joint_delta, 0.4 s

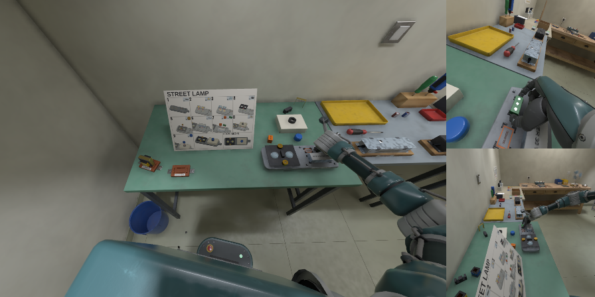R joints 53 51 -72 78 24 -70 125, 638 -389 896, 36 6 -93, 23 -97 2, 28, tips 17 17 124, 17 75 126, 6 45 63, -10 43 56, -22 42 51. Torso joints 801. Base. Camera 125 10 1511, 56 12 -82, 20 -98 0

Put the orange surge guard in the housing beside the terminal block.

R502500501509500491501505t498497499i498504500m500499511r500496507l501498507 B500500500
